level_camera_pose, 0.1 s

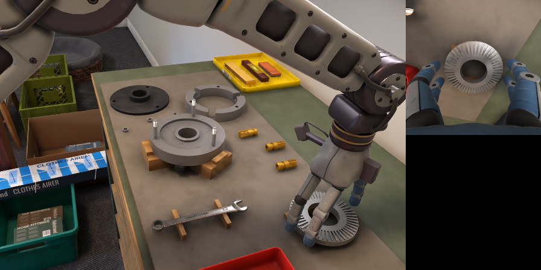R 229 440 429, -1 100 0, 75 1 66, 122, tips 18 -69 147, 18 70 147, -18 69 147, -18 -69 147. Base. Camera 483, 2 56 83, 100 -4 0
R557610357499600500575501566122t500500500i500500500m500500500r500500500 B500500500

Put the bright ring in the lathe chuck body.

R557611357499600500576501565108t500509500i500492500m500492500r500508500
